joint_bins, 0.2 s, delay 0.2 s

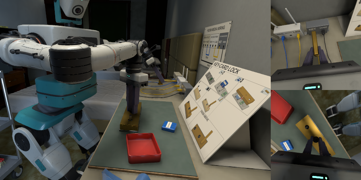R joints 88 18 -85 104 -91 95 -154, 389 -19 58, 0 0 -100, -87 49 0, 24. L joints 108 92 -104 135 -117 75 61, 435 401 104, 55 14 -82, 26 -97 0, 21. Torso joints 237. Base. Camera 609 -606 344, -32 90 -30, 94 35 4

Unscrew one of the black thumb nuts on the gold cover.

128 128 128 128 128 128 127 78 128 128 128 128 128 128 128 23 128 128 128 128
